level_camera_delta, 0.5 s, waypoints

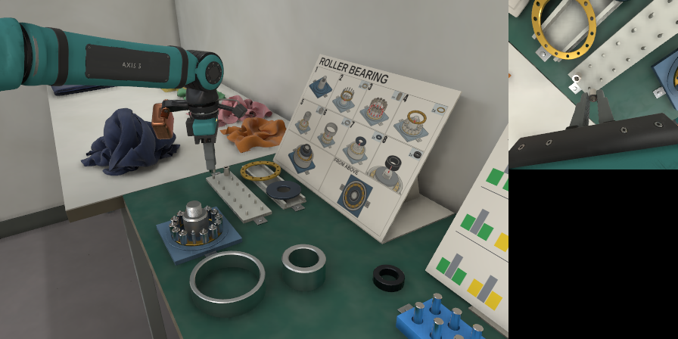R -132 428 894, 0 100 0, 1 0 -100, 15. Camera 486, -3 45 89, 100 6 0

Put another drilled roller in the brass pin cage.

R492440300500500500494
